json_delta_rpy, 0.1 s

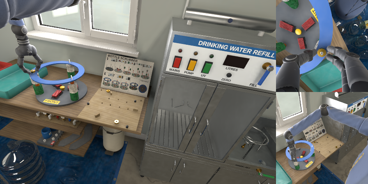R 790 67 217, -1 -1 -100, -68 73 0, 29, tips 0 -27 177, 15 25 178, -15 25 178. Base. Camera -155 -596 760, 82 -8 -57, -1 -99 11

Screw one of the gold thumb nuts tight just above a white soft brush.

{"arm": {"position": {"x": 0.2, "y": -0.1, "z": 0.8}, "rotation": {"roll": 0.1, "pitch": 0.0, "yaw": 11.2}}}
